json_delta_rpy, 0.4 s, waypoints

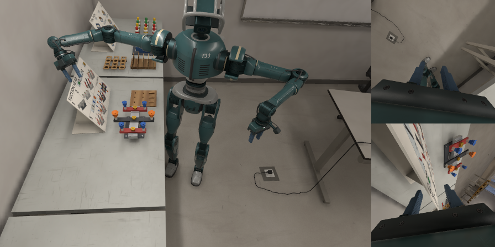R 311 -638 1116, 29 60 -74, -38 78 49, 55. L 321 413 1042, 1 0 -100, 73 -68 1, 40. Base. Camera 1221 253 1970, -67 -16 -72, -30 95 7

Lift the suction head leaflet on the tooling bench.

{"right": {"position": {"x": 4.4, "y": -8.0, "z": 47.0}, "rotation": {"roll": 0.0, "pitch": 0.0, "yaw": 0.1}}, "left": {"position": {"x": 0.1, "y": 0.0, "z": 0.2}}, "base": {"forward": 0.1, "left": 0.1, "turn_left": 0.0}}
